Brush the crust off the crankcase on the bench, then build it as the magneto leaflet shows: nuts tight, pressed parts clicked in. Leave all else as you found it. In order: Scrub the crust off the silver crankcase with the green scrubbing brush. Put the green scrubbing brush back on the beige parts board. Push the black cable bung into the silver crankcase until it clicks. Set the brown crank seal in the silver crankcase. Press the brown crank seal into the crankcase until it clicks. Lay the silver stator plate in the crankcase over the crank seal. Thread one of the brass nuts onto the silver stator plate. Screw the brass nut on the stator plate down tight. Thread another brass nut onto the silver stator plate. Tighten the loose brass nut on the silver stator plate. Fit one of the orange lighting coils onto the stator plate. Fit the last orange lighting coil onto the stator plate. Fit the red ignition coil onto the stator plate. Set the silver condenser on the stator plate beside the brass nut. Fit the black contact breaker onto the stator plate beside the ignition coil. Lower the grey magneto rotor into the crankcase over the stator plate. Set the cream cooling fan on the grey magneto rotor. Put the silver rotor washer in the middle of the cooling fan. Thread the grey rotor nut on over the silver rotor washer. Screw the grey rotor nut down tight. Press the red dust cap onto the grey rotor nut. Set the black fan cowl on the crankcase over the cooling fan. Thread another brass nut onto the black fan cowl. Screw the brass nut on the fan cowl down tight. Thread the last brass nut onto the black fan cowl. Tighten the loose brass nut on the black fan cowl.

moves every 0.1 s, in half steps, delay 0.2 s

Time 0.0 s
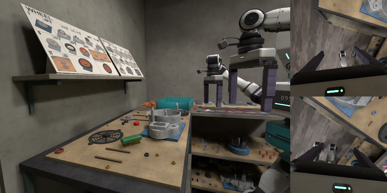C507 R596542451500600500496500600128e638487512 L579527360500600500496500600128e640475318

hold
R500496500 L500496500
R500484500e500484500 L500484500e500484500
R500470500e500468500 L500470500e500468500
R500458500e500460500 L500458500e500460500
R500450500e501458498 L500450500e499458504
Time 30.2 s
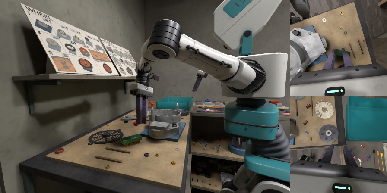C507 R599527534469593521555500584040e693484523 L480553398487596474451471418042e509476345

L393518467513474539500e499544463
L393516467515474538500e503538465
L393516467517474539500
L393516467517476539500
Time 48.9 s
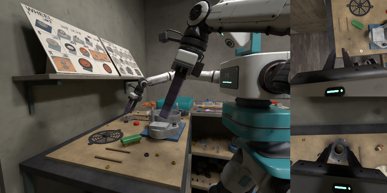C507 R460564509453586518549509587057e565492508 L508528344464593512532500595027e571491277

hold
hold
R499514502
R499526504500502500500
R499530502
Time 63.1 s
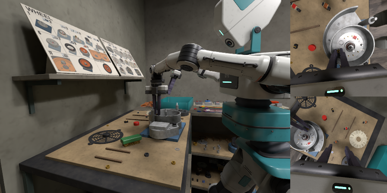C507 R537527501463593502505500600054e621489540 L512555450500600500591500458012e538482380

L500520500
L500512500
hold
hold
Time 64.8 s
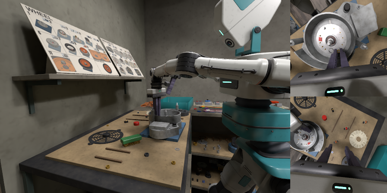C507 R537527501463593502505500600054e621489540 L512558451500600500418500443012e536489379

L498502499500610500500
L498502499500610500500
L498502499500610500500
L498502499500610500500
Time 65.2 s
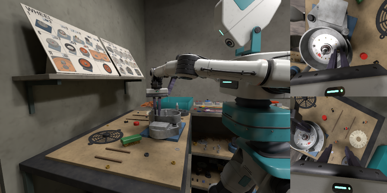C507 R537527501463593502505500600054e621489540 L512558451500600500403500522012e536491379

L498500499500608500500
L498500499500608500500
L498500499500610500500
L498500499500610500500
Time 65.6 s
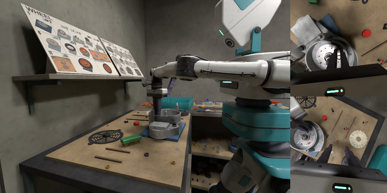C507 R537527501463593502505500600054e621489540 L512559450500600500451500587012e535492379

L498500499500608500500
L498500499500608500500
L498500499500606500500
L498500499500596500500
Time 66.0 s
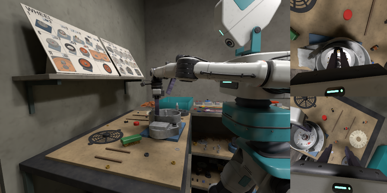C507 R537527501463593502505500600054e621489540 L512559450500600500541500591012e535493379

L498500499500580500510
L498500499499546502507
hold
L498500499500502500500
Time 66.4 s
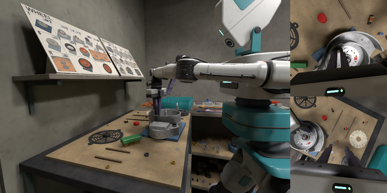C507 R537527501463593502505500600054e621489540 L512559450500600500584500555012e535494379

L500498500500492500500
L502498501500450500500
L502496501500406500500e502488501
L499496502500386500500
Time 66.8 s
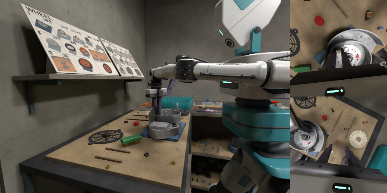C507 R537527501463593502505500600054e621489540 L512558450500600500580500560019e535494379

L499498502500382500500
L500500500502382501500
L500500500502382501500
L500500500501382498500
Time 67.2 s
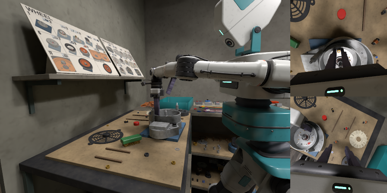C507 R537528501463593502505500600054e621489540 L512558450500600500496500600019e536492379

L500500500501382498500
L500500500500382500500
L500500500500382500500
L500500500500382500500
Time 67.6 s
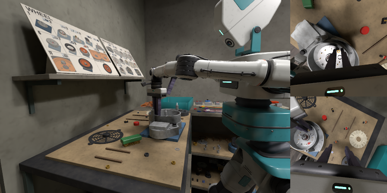C507 R537528501463593502505500600054e621489540 L512558450500600500426500567019e536491379

L500500500500382500500
L500500500500382500500
L500500500500382500500
L500500500500384500500e504484500
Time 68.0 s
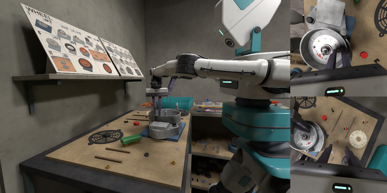C507 R537528501463593502505500600054e621489540 L512558450500600500401500484019e536489379

L500500500500384500500
L500498500500382500500
L500500500500382500500
L500500500500382500500
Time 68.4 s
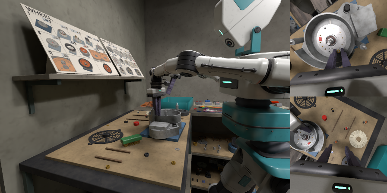C507 R537528501463593502505500600054e621489540 L512558450500600500450500413019e537487380

L500500500500382500500
L500500500500382500500
L500502500500386500500
L500504500500400500500
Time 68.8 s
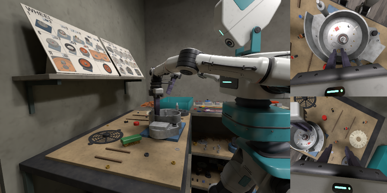C507 R537527501463593502505500600054e621489540 L512558450500600500537500407019e537485380

L500504500500420500481
L500502500500454500500
L500500500500484500500
hold
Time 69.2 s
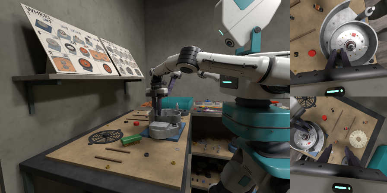C507 R537527501463593502505500600054e621489540 L512558450500600500588500452019e538484380

hold
hold
L499500502500510500500
L499500502500550500500
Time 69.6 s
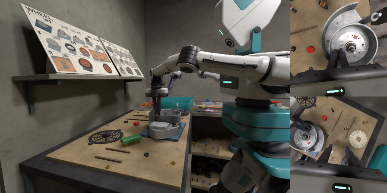C507 R537527501463593502505500600054e621489540 L512558450500600500589500454012e538484380

L499500502500594500500
L500500500500616500500
L500500500500618500500
L500500500500618500500
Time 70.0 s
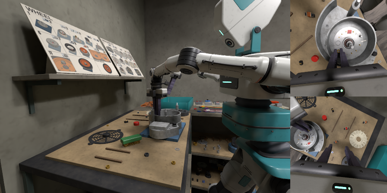C507 R537528501463593502505500600054e621489540 L512559450500600500548500412012e537485380

L500500500500618500500
L500500500500618500500
L500500500500618500500
L500500500500618500500
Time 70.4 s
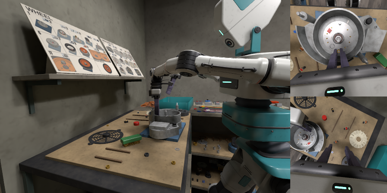C507 R537528501463593502505500600054e621489540 L512559451500600500461500408012e537488380

L499500497500616500500
L499500497500616500500
L499500497500618500500
L499500497500618500500
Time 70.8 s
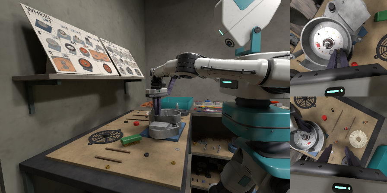C507 R537528501463593502505500600054e621489540 L512559451500600500401500484012e536490379

L499500497500618500500
L498500499500618500500
L498500499499618502500
L496500499499618502500
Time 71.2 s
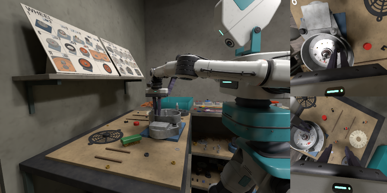C507 R537527501463593502505500600054e621489540 L512559451500600500426500567012e536491379

L496500499500618500500
L496500499500616500500
L496500499499616502500
L496500499499618502500
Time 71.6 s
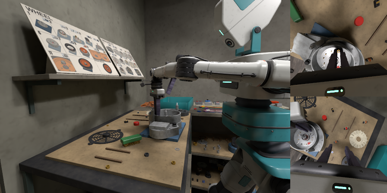C507 R537527501463593502505500600054e621489540 L512559450501600500495500600012e535493379

L496500500500616500500
L497500501499600502500
L497500501501580503510
L497500501502546501507
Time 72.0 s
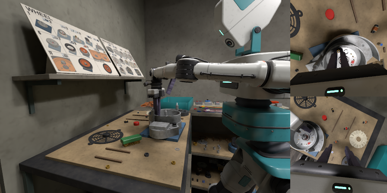C507 R537527501463593502505500600054e621489540 L512559450500600500571500570012e535494379

hold
L497500501500502500500
hold
hold
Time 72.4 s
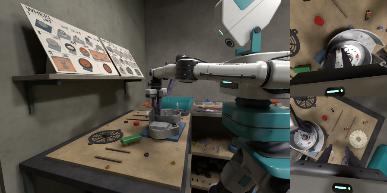C507 R537528501463593502505500600054e621489540 L512559450501600500584499554019e535494379

hold
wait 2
L500498500500450500500
L500496500500400500500
L500496500500384500500
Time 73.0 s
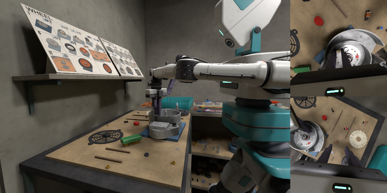C507 R537528501463593502505500600054e621489540 L512559450500600500575500566019e535494379

L500496500500382500500e502486501
L500498500500382500500
L500500500500382500500
L500500500500382500500
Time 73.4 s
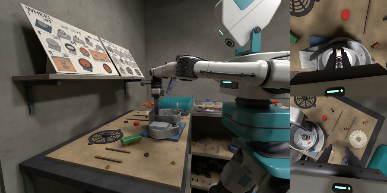C507 R537527501463593502505500600054e621489540 L512558450500600500485500599019e536491379

L500500500500382500500
L500500500500382500500
L500500500500382500500
L500500500502382501500
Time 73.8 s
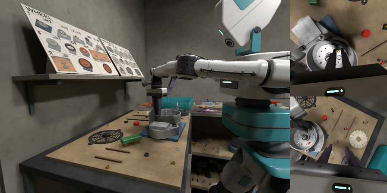C507 R537528501463593502505500600054e621489540 L512558450500600500413500549019e536490379

L500500500502382501500
L500500500500382500500
L500500500500382500500
L500500500500384500500
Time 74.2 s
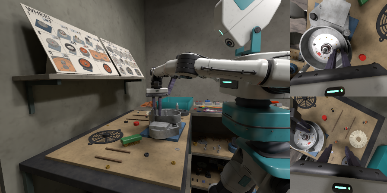C507 R537527501463593502505500600054e621489540 L512558450500600500407500463019e536489379

L500500500500384500500
L500500500500382500500
L500500500500382500500
L500498500500382500500e506484502
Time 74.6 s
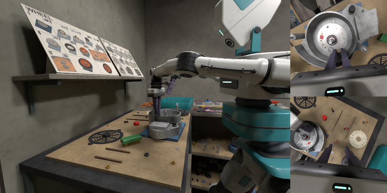C507 R537528501463593502505500600054e621489540 L512558450500600500461500408019e537488380

L500500500500382500500
L500500500500382500500
L500502500500386500500
L500504500500400500500
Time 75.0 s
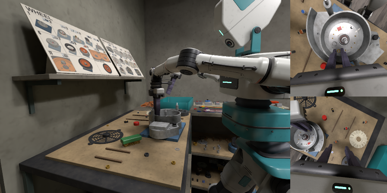C507 R537527501463593502505500600054e621489540 L512558450500600500557500418019e538485380

L502506501500420500481
L500504500500454500500
L500500500500484500500
hold
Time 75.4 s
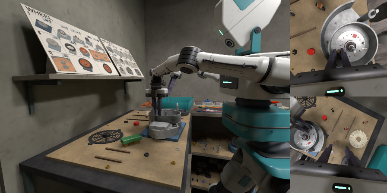C507 R537527501463593502505500600054e621489540 L512559450500600500588500453019e538484380

hold
hold
L498500499500508500500
L498500499500550500500
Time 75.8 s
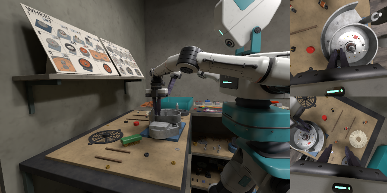C507 R537527501463593502505500600054e621489540 L512559450500600500589500454012e538484380

L498500499500594500500
L500500500500614500500
L500500500500618500500
L500500500500618500500
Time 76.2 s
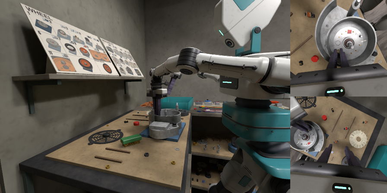C507 R537527501463593502505500600054e621489540 L512559450500600500548500412012e537486380

L500500500500618500500
L500500500500618500500
L498500499500618500500
L498500499500618500500
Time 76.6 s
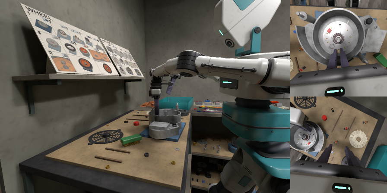C507 R537528501463593502505500600054e621489540 L512559450500600500451500413012e537488380

L498500499500616500500
L498500499500616500500
L498500499500618500500
L498500499500618500500
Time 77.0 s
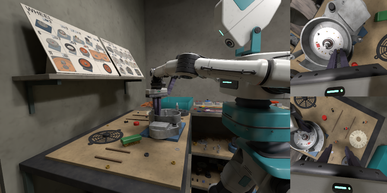C507 R537527501463593502505500600054e621489540 L512559451500600500401500484012e536490380

L498500499500618500500
L498500499500618500500
L498500499500618500500
L498500499500618500500
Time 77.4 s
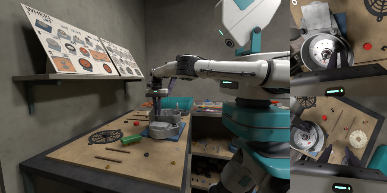C507 R537527501463593502505500600054e621489540 L512559451500600500426500567012e536492379

L498500499500618500500
L498500499500618500500
L498500499500616500500
L498500499500616500500
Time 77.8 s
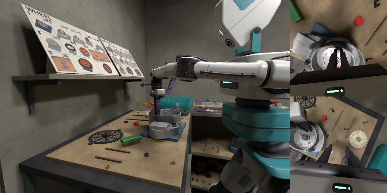C507 R537527501463593502505500600054e621489540 L512559450500600500507500600012e535493379

L498500499500616500500
L497500501500602500500
L497500501500580500510
L497500501500546500507
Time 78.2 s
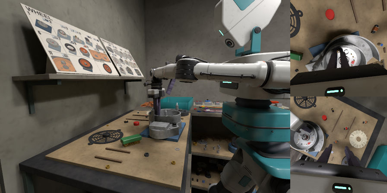C507 R537527501463593502505500600054e621489540 L512559450500600500576500565012e535494379

hold
hold
L502500501500492500500
L502498501500450500500
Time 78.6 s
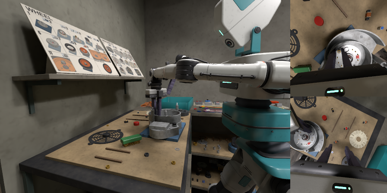C507 R537528501463593502505500600054e621489540 L512559450500600500584500554019e535494379

L500494500500406500500
L500494500500386500500e501488496
L500496500500382500500
L500498500500382500500
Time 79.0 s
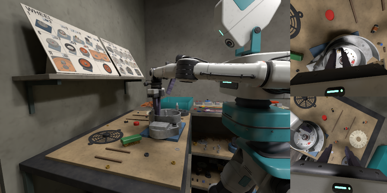C507 R537527501463593502505500600054e621489540 L512558450500600500540500592019e536493379

L500500500500382500500
L500500500500382500500
L500500500500382500500
L500500500500382500500
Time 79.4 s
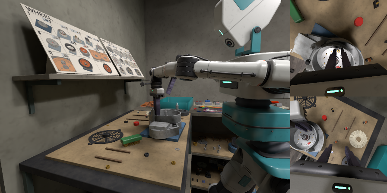C507 R537528501463593502505500600054e621489540 L512558450500600500443500582019e536491379

L500500500500382500500
L500500500500382500500
L500500500500384500500
L500500500500384500500e503488499
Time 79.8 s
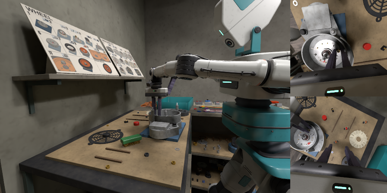C507 R537528501463593502505500600054e621489540 L512558450500600500402500518019e536490379

L500500500499382502500
L500500500499382502500
L500500500500382500500
L500500500502382501500
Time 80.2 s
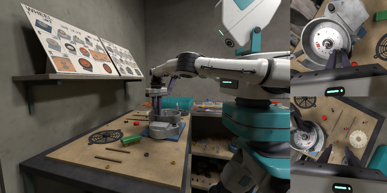C507 R537528501463593502505500600054e621489540 L512558450500600499432500426019e537488380

L500500500502382501500
L500500500500382500500
L500500500500382500500
L500500500500382500500
